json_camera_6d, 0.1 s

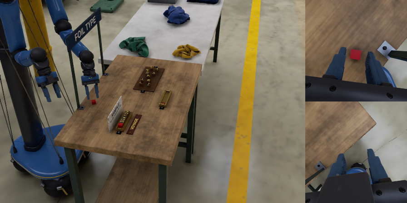R -493 -20 1811, 26 93 27, -73 38 -57, 45. L -334 -28 2032, 13 98 18, -96 17 -21, 40. Base. Camera 1171, -2 -82 -57
{"right": {"position": [-0.493, -0.020, 1.811], "rotation": [0.632, 0.048, -0.773, -0.729, 0.375, -0.573], "gripper": 0.045}, "left": {"position": [-0.334, -0.028, 2.032], "rotation": [0.236, 0.145, -0.961, -0.963, 0.165, -0.212], "gripper": 0.040}, "base": [0.000, 0.000, 0.000]}

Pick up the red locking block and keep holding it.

{"right": {"position": [-0.493, -0.020, 1.811], "rotation": [0.632, 0.048, -0.773, -0.729, 0.375, -0.573], "gripper": 0.045}, "left": {"position": [-0.334, -0.018, 2.039], "rotation": [0.237, 0.144, -0.961, -0.963, 0.166, -0.212], "gripper": 0.040}, "base": [0.000, 0.000, 0.000]}
